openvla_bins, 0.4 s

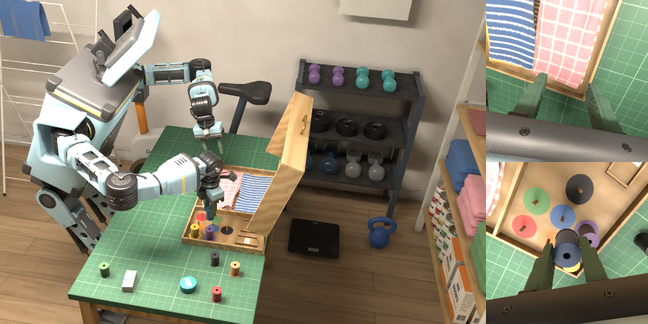R -118 174 1789, -4 81 58, 57 50 -65, 31. L -116 -45 2020, 21 82 53, -96 8 25, 50. Base. Camera 1280, 4 -82 -57

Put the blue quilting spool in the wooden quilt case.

134 133 144 128 128 128 65 128 128 128 128 128 128 116 128 128 128
